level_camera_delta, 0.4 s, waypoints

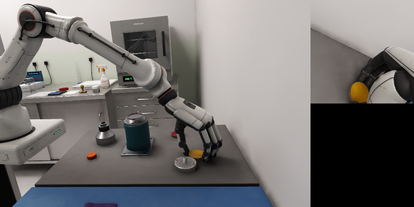R 108 349 606, 0 100 0, 94 0 -35, 49, tips 21 32 177, 30 102 178, 6 102 178, -18 97 173, -40 100 155. Base. Camera 370, -2 28 96, 100 8 0

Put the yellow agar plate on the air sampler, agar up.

R498482502500500500485t500505499i499496499m500497499l501499500 B500500500
